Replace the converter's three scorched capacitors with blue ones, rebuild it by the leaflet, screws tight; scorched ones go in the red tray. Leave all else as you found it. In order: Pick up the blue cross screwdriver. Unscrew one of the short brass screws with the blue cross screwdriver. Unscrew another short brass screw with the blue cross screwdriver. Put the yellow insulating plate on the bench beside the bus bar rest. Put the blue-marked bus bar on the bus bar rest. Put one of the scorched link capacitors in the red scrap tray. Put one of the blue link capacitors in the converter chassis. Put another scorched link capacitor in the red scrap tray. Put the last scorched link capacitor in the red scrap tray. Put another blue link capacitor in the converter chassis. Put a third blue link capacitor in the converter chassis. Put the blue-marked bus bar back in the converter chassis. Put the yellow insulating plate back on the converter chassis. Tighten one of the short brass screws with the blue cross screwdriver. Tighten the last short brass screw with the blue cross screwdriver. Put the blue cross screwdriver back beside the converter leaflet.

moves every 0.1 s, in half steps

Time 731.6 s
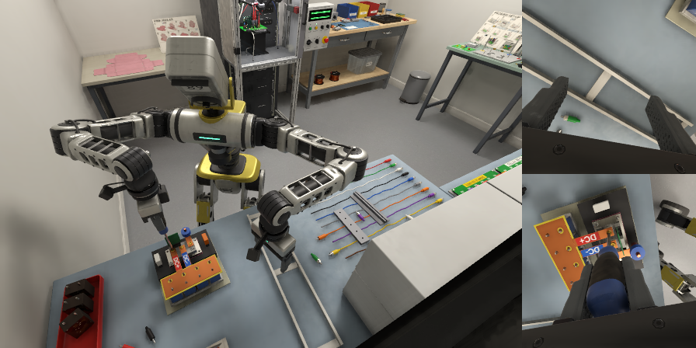C543 R430644350500600500449500586029e371601389 L507662334500600500431500573086e562615380

R498500499500382500500
R500500500502384501500
R500504500502402501500e499510497
R500510500500428500500
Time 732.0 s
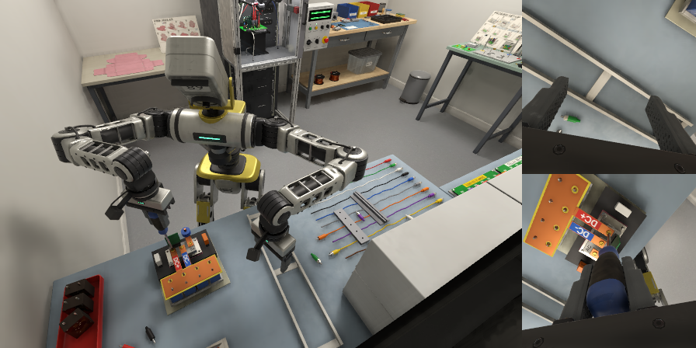C543 R430645350500600500402500519029e371605387 L507662334500600500431500573086e562615380

R500508500500460500500
hold
hold
hold
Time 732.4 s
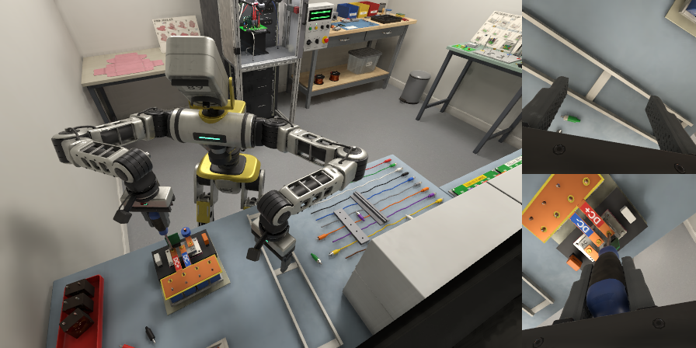C543 R430645350500600500400500501029e370606387 L507662334500600500431500573086e562615380

R500504500500550500500
R500504500500600500500
R500504500500618500500
R500504500500614500500e498482508
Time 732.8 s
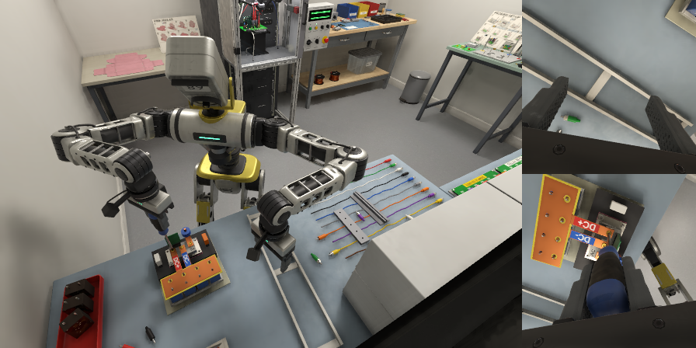C543 R430645350500600500417500556029e370604388 L507662334500600500431500573086e562615380

R500504500500586500500
R500504500500556500500
R500502500500544500500
R500502500500542500500
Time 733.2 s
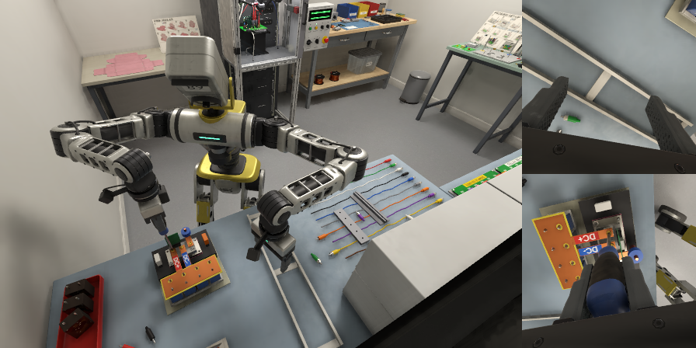C543 R430645350500600500454500589029e370602389 L507662334500600500431500573086e562615380

R500502500500540500500
R500504500500544500500
R500504500500572500500
R500504500500602500500
